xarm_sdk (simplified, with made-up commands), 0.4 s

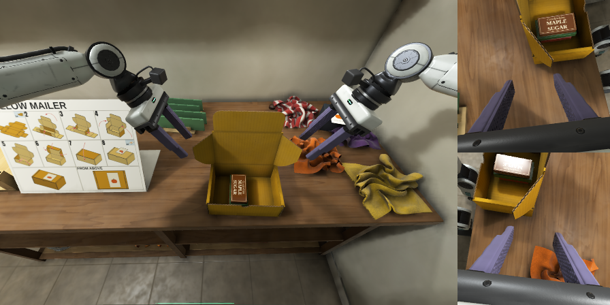R 502 -234 165, 1 44 -90, 100 -2 0, 68. L 509 132 164, 0 -44 -90, -100 2 0, 68. Base. Head 0 49. Camera 148 0 537, 66 0 -75, 0 -100 0
right.set_servo_cartesian([502.2, -233.8, 165.1, 179.8, -26.2, 89.0])
right.set_gripper_position(450)
left.set_servo_cartesian([508.9, 131.9, 164.1, -179.9, -25.9, -90.9])
left.set_gripper_position(451)
base.move(0.0, 0.0, 0.0)
head.move(0.1, 48.7)

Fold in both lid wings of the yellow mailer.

right.set_servo_cartesian([511.8, -227.1, 166.4, 179.7, -22.8, 88.3])
left.set_servo_cartesian([522.0, 124.3, 165.4, -180.0, -22.6, -91.6])
head.move(0.2, 48.7)
